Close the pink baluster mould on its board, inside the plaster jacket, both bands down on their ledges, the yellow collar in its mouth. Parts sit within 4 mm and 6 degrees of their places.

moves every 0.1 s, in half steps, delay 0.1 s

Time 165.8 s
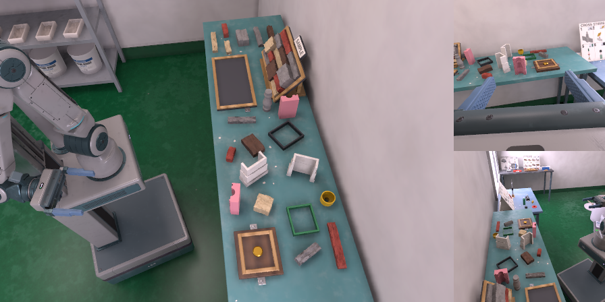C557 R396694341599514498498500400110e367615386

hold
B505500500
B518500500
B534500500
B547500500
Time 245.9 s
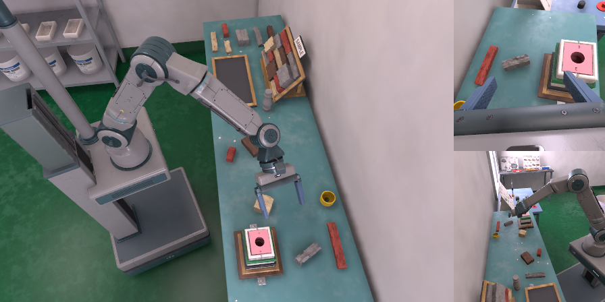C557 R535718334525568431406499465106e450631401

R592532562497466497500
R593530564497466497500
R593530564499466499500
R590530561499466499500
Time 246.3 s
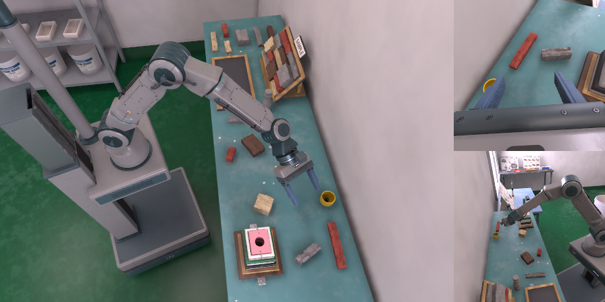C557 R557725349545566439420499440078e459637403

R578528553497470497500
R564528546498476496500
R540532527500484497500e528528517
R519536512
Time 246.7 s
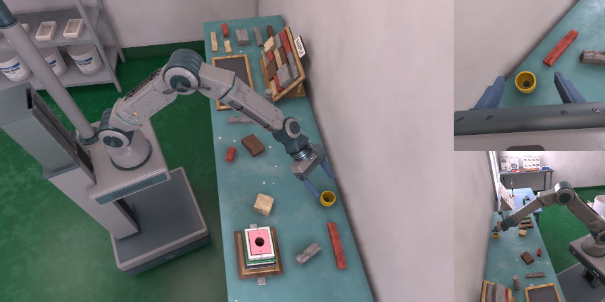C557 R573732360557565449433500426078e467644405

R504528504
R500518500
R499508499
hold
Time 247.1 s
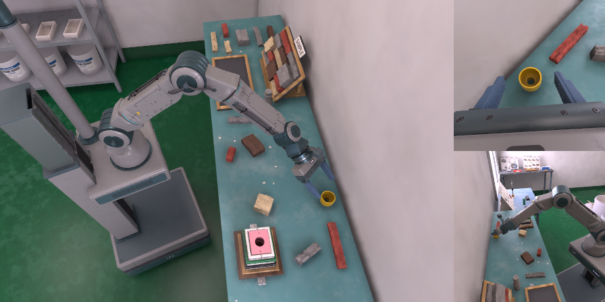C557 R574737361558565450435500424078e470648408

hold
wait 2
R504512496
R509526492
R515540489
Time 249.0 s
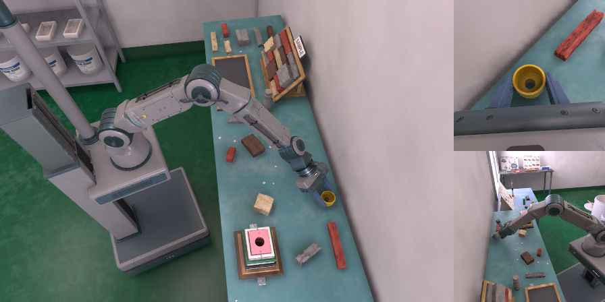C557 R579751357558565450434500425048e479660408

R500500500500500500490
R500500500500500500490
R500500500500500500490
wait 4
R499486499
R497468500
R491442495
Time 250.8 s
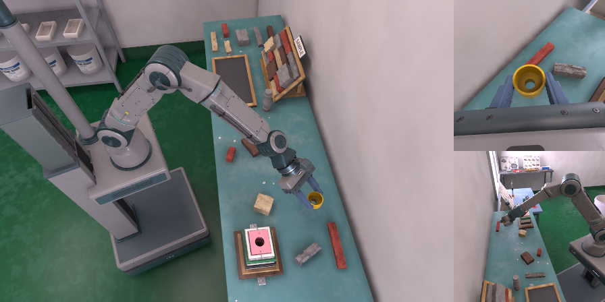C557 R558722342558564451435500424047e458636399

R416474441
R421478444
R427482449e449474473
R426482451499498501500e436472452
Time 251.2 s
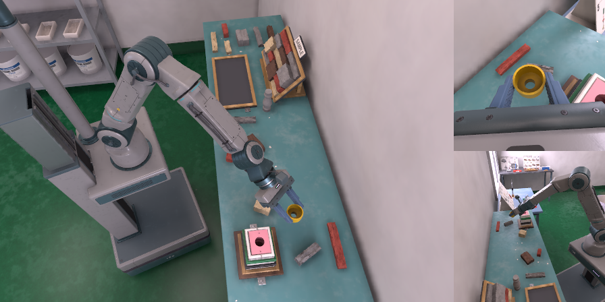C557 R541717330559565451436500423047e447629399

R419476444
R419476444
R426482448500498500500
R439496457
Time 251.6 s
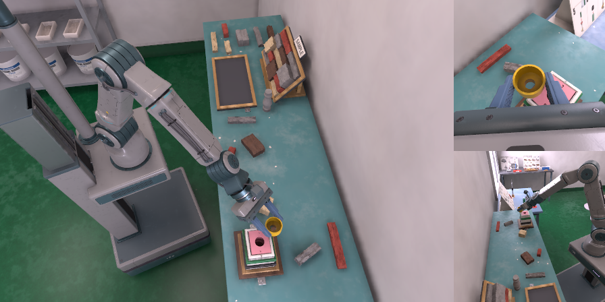C557 R524712318559564451437499422047e433623389

R458514469
R478524483
R493522493
R499514499
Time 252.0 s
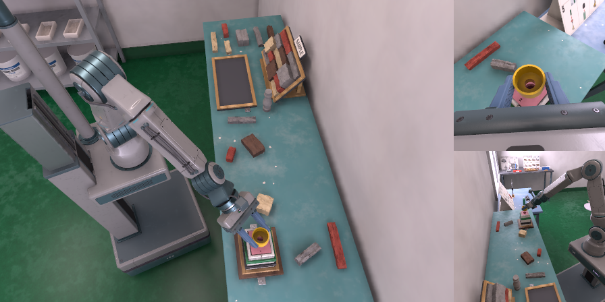C557 R516715313560564452438500422047e423622379

hold
hold
hold
R500502500
R500506500
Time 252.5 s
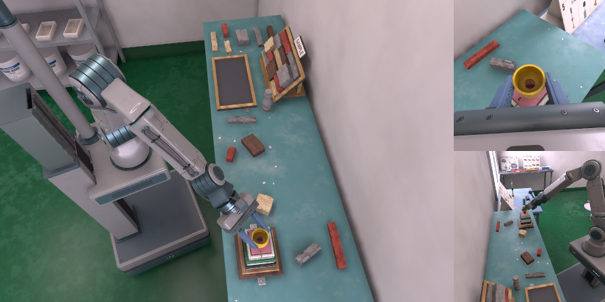C557 R517716313560564452438500422047e423623377

R500512500
R501512501
R501512501501500501500
R500510503
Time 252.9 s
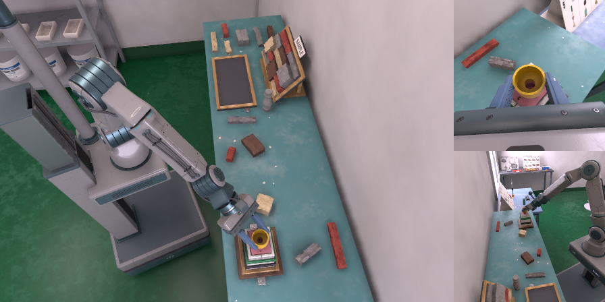C557 R517718313560564452437500422047e423624375

R500510500
R499512499
R500512500
R500512500
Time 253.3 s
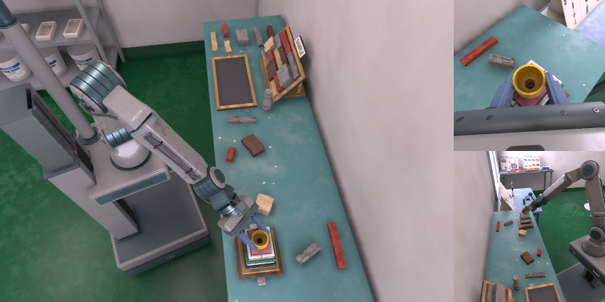C557 R517721313559565452438500422047e423625374

R500512500
R500508500
R500504500
hold
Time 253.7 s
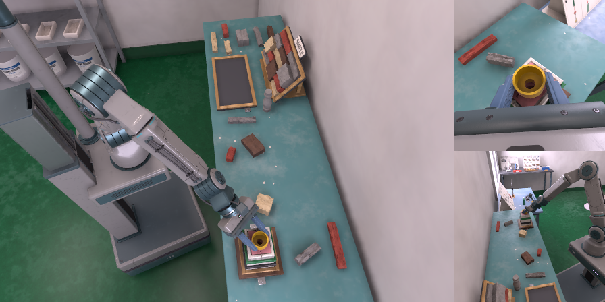C557 R517723313559565452438500422047e424626371

hold
R500502500500500500521
hold
hold
hold
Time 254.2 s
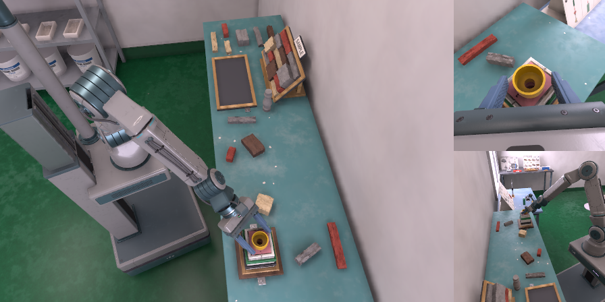C557 R517723313559565452438500422068e423626371

hold
hold
R495486506
R489468509
R481442515
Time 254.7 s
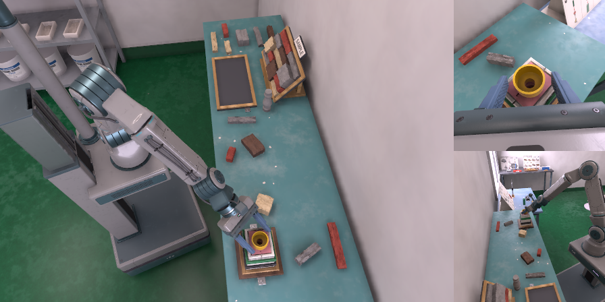C557 R516721314559565452438500422068e423625372

R476428519
R480436517
R488454511
R493464505
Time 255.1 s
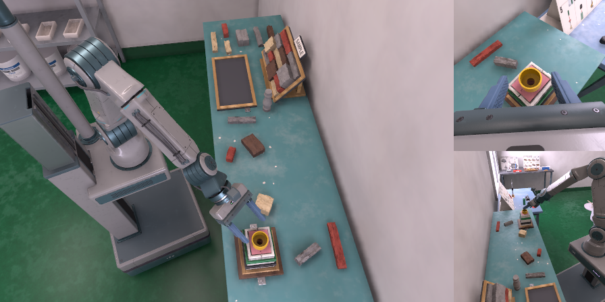C557 R512708317559565452438500422068e419619386

R493464507
R491464508500500500500
R490462505
R488458505
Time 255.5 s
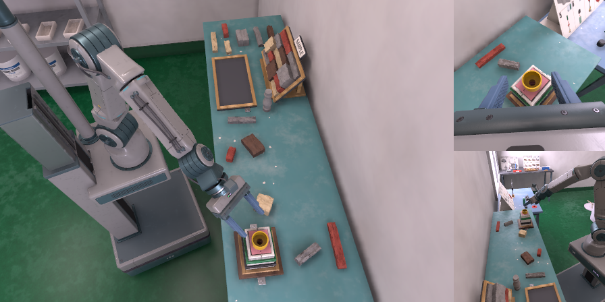C557 R510700318560565453438500422068e420617397

R489460509
R490470505
R496484499
R499494499
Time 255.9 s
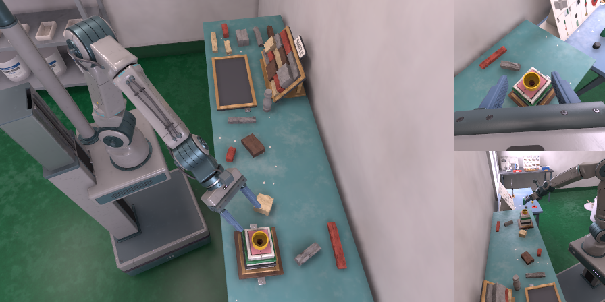C557 R508693320559565452438500422068e416616403

hold
R500500500
hold
hold
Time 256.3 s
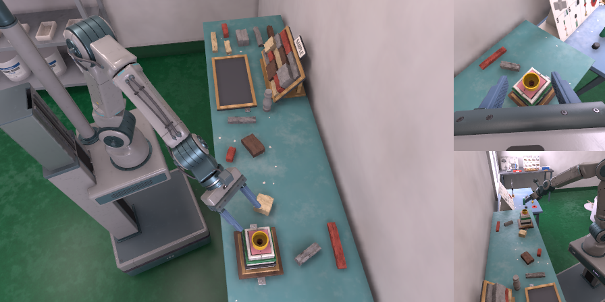C557 R508692320559565452438500422068e416616403

hold
hold
hold
hold
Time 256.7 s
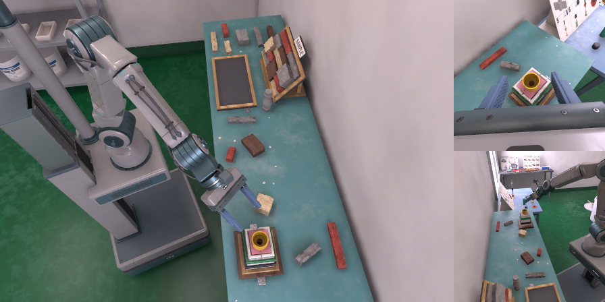C557 R508693320559565452438500422068e416616403

hold
hold
hold
hold
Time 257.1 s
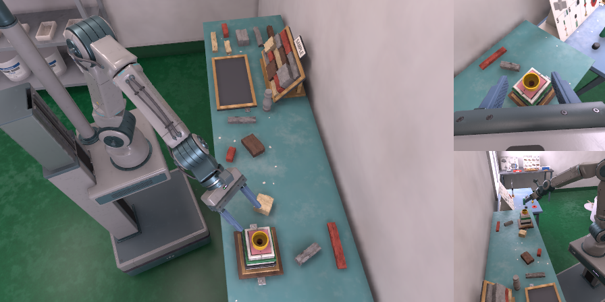C557 R508693320559565452438500422068e416616403

done
